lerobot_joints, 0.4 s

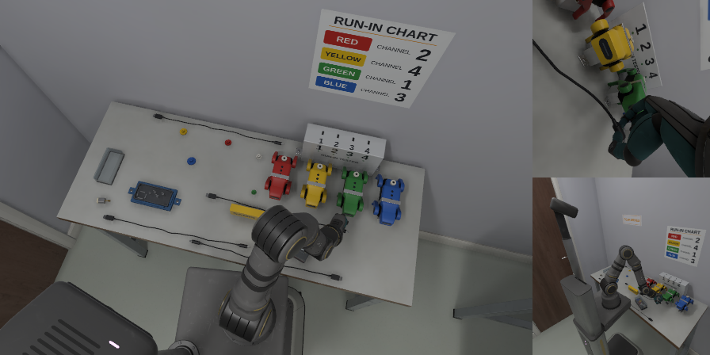R joints 20 28 -22 140 -9 -33 -18, 344 -263 69, -5 -41 -91, 96 -26 7, 2, tips 14 28 91, 16 47 92, 5 38 54. Torso joints 591. Base. Camera 13 -56 1245, 38 4 -92, 10 -100 0
{"j1.pos": 19.8, "j2.pos": 28.0, "j3.pos": -21.6, "j4.pos": 140.1, "j5.pos": -8.7, "j6.pos": -33.3, "j7.pos": -17.8, "grip.pos": 3, "thumb_x.pos": 13.9, "thumb_y.pos": 27.6, "thumb_z.pos": 90.6, "index_x.pos": 15.8, "index_y.pos": 47.0, "index_z.pos": 92.1, "middle_x.pos": 5.5, "middle_y.pos": 37.9, "middle_z.pos": 53.6, "t1.pos": 590.7, "forward.pos": 0.0, "left.pos": 0.0, "turn_left.pos": 0.0}

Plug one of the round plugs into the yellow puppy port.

{"j1.pos": 36.2, "j2.pos": 7.5, "j3.pos": -5.9, "j4.pos": 143.5, "j5.pos": -49.7, "j6.pos": -15.4, "j7.pos": 22.3, "grip.pos": 0, "thumb_x.pos": 16.1, "thumb_y.pos": 39.6, "thumb_z.pos": 84.6, "index_x.pos": 18.3, "index_y.pos": 35.0, "index_z.pos": 85.0, "middle_x.pos": 5.5, "middle_y.pos": 37.9, "middle_z.pos": 53.2, "t1.pos": 590.7, "forward.pos": 0.1, "left.pos": -0.1, "turn_left.pos": 0.0}
